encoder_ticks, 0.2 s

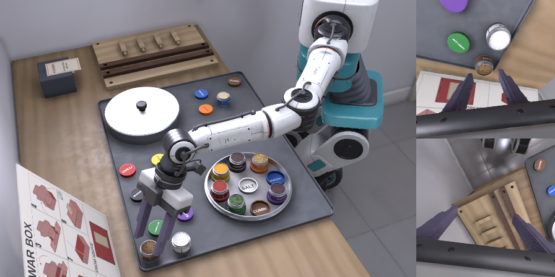R joints 124 17 -107 68 -58 97 -132, 514 -107 253, 0 0 -100, 0 100 0, 128. L joints 88 84 -88 50 76 -67 29, 395 836 69, 22 40 -89, -87 49 0, 58. Torso joints 273. Base. Camera 100 1378 983, 19 -69 -69, -97 -25 -1
3461,2245,832,2821,1390,3155,544,128,3054,3003,1052,2612,2916,1288,2379,58,273,0,0,2048

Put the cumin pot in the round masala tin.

3461,2244,832,2820,1390,3155,544,128,3030,3002,1045,2610,2933,1313,2384,58,273,0,0,2048
